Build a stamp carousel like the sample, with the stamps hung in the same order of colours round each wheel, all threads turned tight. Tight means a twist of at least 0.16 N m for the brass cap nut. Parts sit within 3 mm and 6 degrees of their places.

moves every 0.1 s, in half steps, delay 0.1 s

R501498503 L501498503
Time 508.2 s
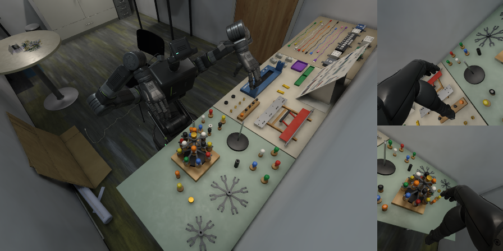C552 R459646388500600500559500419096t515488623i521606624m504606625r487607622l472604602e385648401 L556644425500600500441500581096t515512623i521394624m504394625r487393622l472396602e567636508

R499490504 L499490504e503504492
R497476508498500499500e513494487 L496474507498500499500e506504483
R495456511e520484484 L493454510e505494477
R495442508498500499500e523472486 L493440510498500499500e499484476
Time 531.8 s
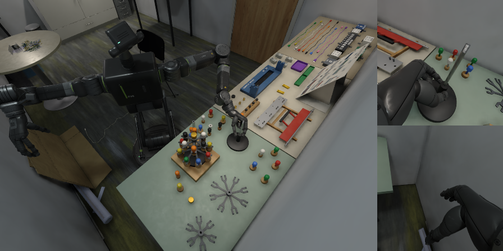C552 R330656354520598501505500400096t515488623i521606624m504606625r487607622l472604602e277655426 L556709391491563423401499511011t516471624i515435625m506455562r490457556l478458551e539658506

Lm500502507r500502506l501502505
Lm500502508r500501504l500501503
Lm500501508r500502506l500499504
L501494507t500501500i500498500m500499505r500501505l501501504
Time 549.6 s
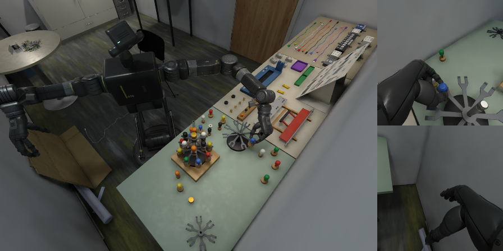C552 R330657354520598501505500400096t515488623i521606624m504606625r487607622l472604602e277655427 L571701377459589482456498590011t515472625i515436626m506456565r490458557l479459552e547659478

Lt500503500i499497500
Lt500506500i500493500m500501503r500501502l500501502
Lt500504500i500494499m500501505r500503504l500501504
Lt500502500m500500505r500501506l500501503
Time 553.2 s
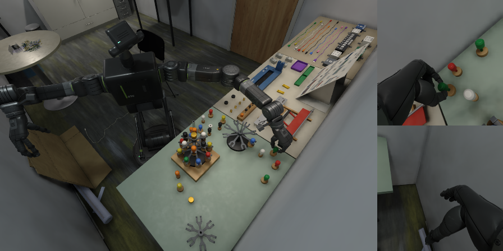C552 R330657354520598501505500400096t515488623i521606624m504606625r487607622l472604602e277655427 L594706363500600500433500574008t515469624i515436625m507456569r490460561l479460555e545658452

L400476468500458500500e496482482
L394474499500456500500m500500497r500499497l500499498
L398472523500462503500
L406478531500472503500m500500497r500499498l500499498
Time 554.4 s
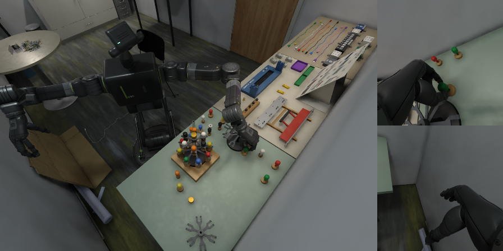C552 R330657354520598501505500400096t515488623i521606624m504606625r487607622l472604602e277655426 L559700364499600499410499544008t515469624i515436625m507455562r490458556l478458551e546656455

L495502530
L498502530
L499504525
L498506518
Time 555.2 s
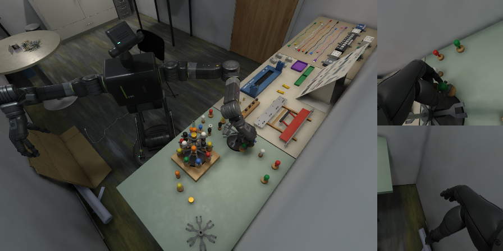C552 R330657354520598501505500400096t515488623i521606624m504606625r487607622l472604602e277655426 L557702371499600500410499544008t515469624i515436625m507455562r490458556l478458551e547657461

L501500501t501494499i501506499
L501502501t499500500i500501500
Lt500501500i500499500
Lt500502500i500498500
Lt500502500i500498500
Lt500503500i500497500
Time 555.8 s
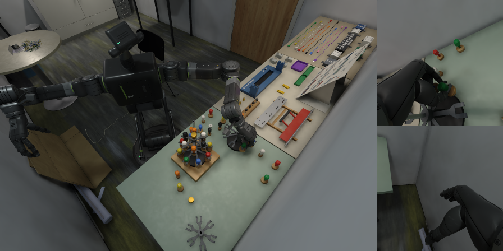C552 R330657354520598501505500400096t515488623i521606624m504606625r487607622l472604602e277655426 L558702371499600500410499544011t515471625i515434626m507455562r490458556l478458551e547657461

Lt500506500i500495500m500501504r500501504l501502502
Li500496500m500502507l501503503
Lm500502508r500503504l501502506
Lm499500506r500501505l500501504
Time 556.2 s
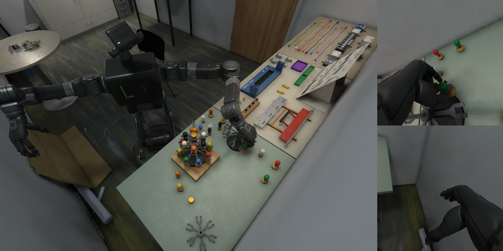C552 R330657354520598501505500400096t515488623i521606624m504606625r487607622l472604602e277655426 L558702371499600500410499544018t515477625i515429626m507457567r490459560l479461553e547657461

L500488500497500500500m499499505
L503470500m500500502r500499503l500500502
L523460492493500501500m500500502r500500502
L557466482489500503500m500499502r500500502
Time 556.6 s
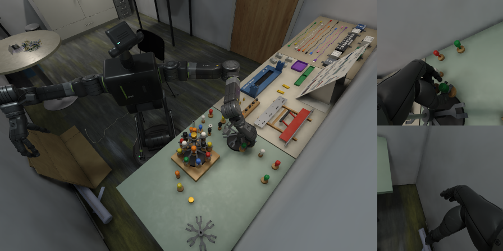C552 R330657354520598501505500400096t515488623i521606624m504606625r487607622l472604602e277655426 L558699371499600499410499544019t515477625i515429626m506457573r490460564l479461557e547656461

L586480471484500507500l500500502e500490497
L603488466483500508500e497494491
L606496463481500509500
L603510463481498507500
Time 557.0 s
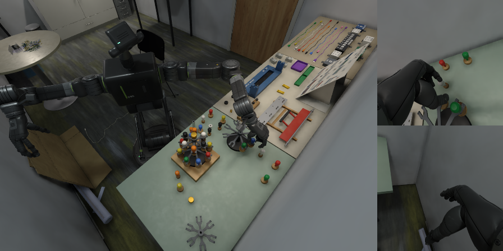C552 R330656354520598501505500400096t515488623i521606624m504606625r487607622l472604602e277654427 L574695364494599489410500544020t515477625i515429626m506456574r490460566l478461559e546655459

L599524462481498507500
L592532457481500507500
L577532462484500507500
L557526470487500504500
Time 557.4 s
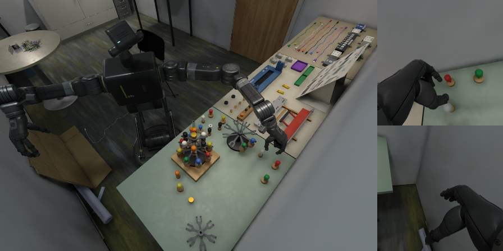C552 R330657354520598501505500400096t515488623i521606624m504606625r487607622l472604602e277654427 L593700356488597478410499544020t515477625i515429626m506456574r490460566l478461560e544658449

L534516481
hold
hold
hold
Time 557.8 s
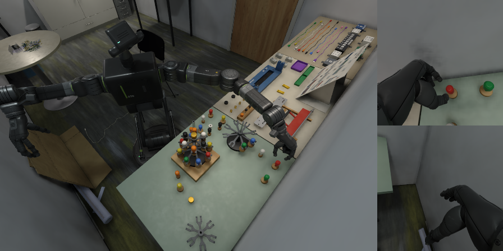C552 R330657354520598501505500400096t515488623i521606624m504606625r487607622l472604602e277654427 L599703353487596474410500544020t515477625i515429626m506456574r490460566l478461560e543659445

L500498503
L500500500
L499516496
L495534489499500501500t500497500i500504500
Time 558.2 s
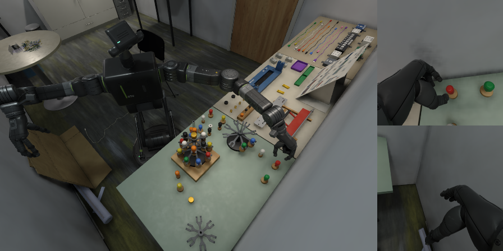C552 R330657354520598501505500400096t515488623i521606624m504606625r487607622l472604602e277654427 L599704353487596474410500544020t515477625i515429626m506456574r490460566l478461560e543659445

L493546487t500494500i500506500
L493542487i500506500
L495526491t500495500i500506500
L497510497t500495500i500505500
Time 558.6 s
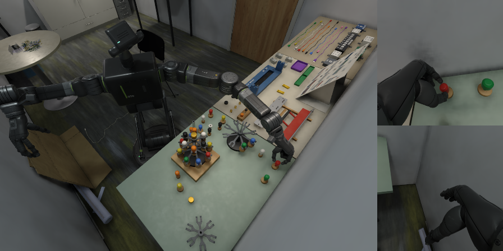C552 R330657354520598501505500400096t515488623i521606624m504606625r487607622l472604602e277654427 L598712350486595473410500544011t515472625i515435626m506456574r490460566l478461560e542663442

Lt500496499i500505499m500500499
Lt501492498i501509497m500500497r500499498l501500498
Lt501490497i502511496r500500497
L501488504t501491497i501509497m500500497l501499497
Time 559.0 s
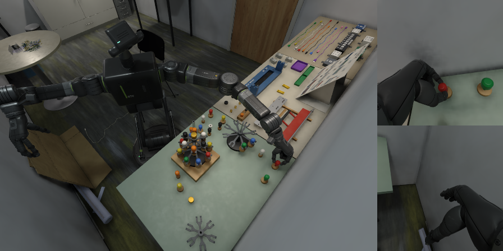C552 R330657354520598501505500400096t515488623i521606624m504606625r487607622l472604602e277654427 L598713350487595473410500544009t515471624i515437625m506456572r490459564l479461558e542663442

L503470509t501489497i501509497m500500497r500500497l501500497e504482507
L505444517i501510497m500500497r500500497
L506422527m500500497l500500498
L500428550m500500497r499500497l500500498
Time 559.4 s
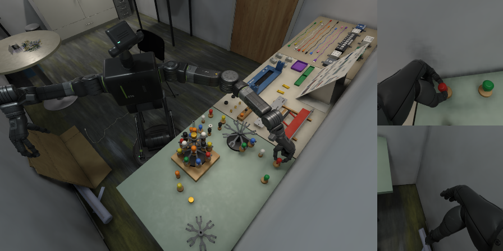C552 R330657354520598501505500400096t515488623i521606624m504606625r487607622l472604602e277654427 L599704353487595473410500544009t515470624i515438625m506456569r491460561l479461555e543659445

L487454576
L473484597m500500497r500499497l500499498
L468498605
L466502607m500500497r500499498l500499498
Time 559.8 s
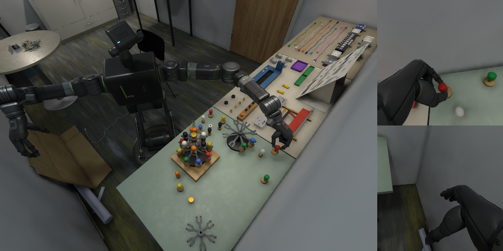C552 R330657354520598501505500400096t515488623i521606624m504606625r487607622l472604602e277654427 L595699369487595473410500544009t515470624i515438625m506456566r490459558l479460553e547658465

L465504605
L463504598
L459504591m500499498r500499499l500499499
L459500567
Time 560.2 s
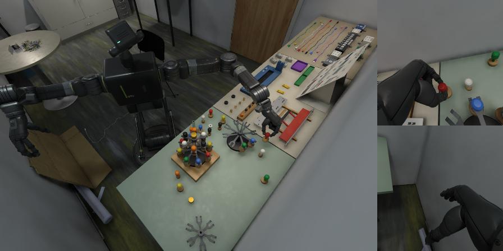C552 R330657354520598501505500400096t515488623i521606624m504606625r487607622l472604602e277654427 L588699388487595473410501544009t515470624i515438625m506455563r490459557l478459552e545658486

L457500536
L464500509r499498499e497504520
Le500508506
hold
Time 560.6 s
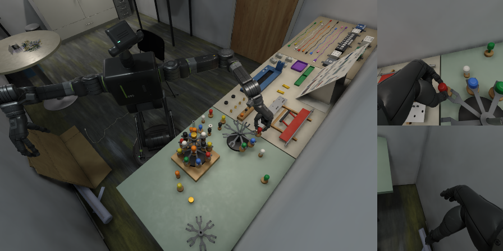C552 R330657354520598501505500400096t515488623i521606624m504606625r487607622l472604602e277655427 L582700392487595473410500544009t515470624i515438625m506455562r490457556l478458551e544658493

hold
hold
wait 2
L497498497
hold
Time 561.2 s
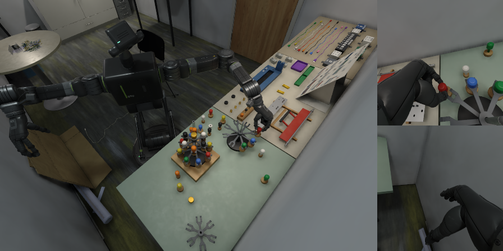C552 R330657354520598501505500400096t515488623i521606624m504606625r487607622l472604602e277655427 L582700392487595473410500544009t515470624i515438625m506455562r490457556l478458551e544658492

hold
hold
L490500498
L479500498
L472502496501500501500
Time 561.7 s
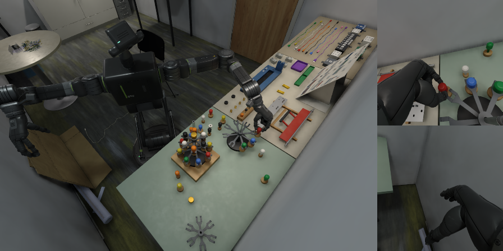C552 R330657354520598501505500400096t515488623i521606624m504606625r487607622l472604602e277655427 L581700392487595473410500544009t515470624i515438625m506455562r490457556l478458551e544658492

L472502496
L475504496500500503500
L482506498
L490506498
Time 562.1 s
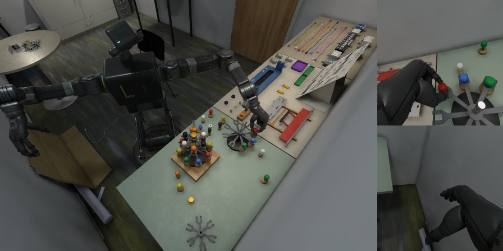C552 R330657354520598501505500400096t515488623i521606624m504606625r487607622l472604602e277655427 L575701392485595473410499544009t515470624i515438625m506455562r490457556l478458551e544658493

hold
hold
hold
L499500499t500491498i501507498
L500502500t500497499i500502499
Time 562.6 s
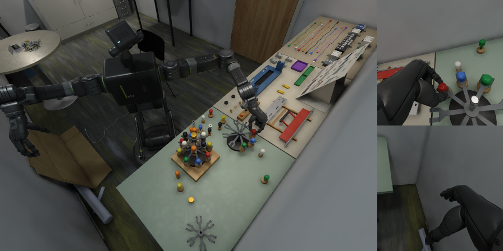C552 R330657354520598501505500400096t515488623i521606624m504606625r487607622l472604602e277655427 L575701391485595473410498544009t515470624i515437625m506455562r490457556l478458551e544658493

Lt500501500i500499500
Lt500502500i500499500
Lt500502500i500499500
Lt500503500i500498500
